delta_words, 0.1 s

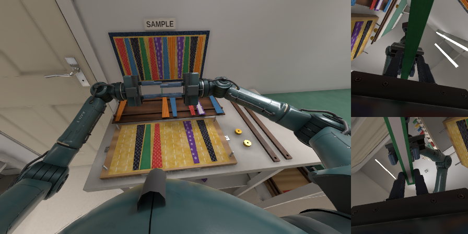R -41 227 360, -99 -1 -11, 4 91 -42, 21. L -62 243 394, 99 0 11, -4 -91 41, 34. Base. Head -8 45. Camera 416, 0 71 71, 100 0 0

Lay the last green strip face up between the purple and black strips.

R close 4 L right 2 away 1 tipaway 0 close 13 B500500500
